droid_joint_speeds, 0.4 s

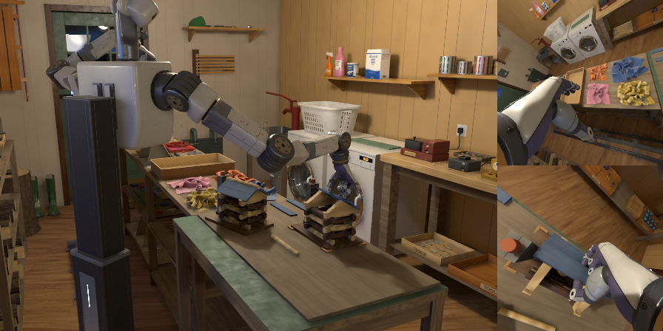R joints 36 42 -15 58 40 -82 19, 566 -509 175, -37 23 -90, 78 -44 -44, 19, tips 17 23 107, 17 69 108, 6 45 63, -10 42 56, -22 41 51. L joints 107 76 -69 110 -94 93 -147, 480 380 611, 0 0 -100, -100 0 0, 96, tips 15 12 123, 21 -106 124, 4 -106 125, -13 -107 122, -28 -104 102. Torso joints 928. Base. Camera -947 -1183 685, 79 56 -23, 58 -82 0

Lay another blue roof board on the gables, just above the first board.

[0.00, 0.00, 0.00, 0.01, 0.00, 0.00, 0.00, 0.80, -0.001, -0.016, 0.005, -0.003, 0.021, 0.006, 0.000, 0.000, 0.000, 0.001, -0.001, -0.001, -0.001, -0.002, 0.000, 0.00, 0.00, 0.00, 0.00, 0.00, 0.00, 0.00, 0.00, 0.000, 0.000, 0.000, 0.000, 0.000, 0.000, 0.000, 0.000, 0.000, 0.000, 0.000, 0.000, 0.000, 0.000, 0.000, 0.000, 0.000, 0.000, 0.000]
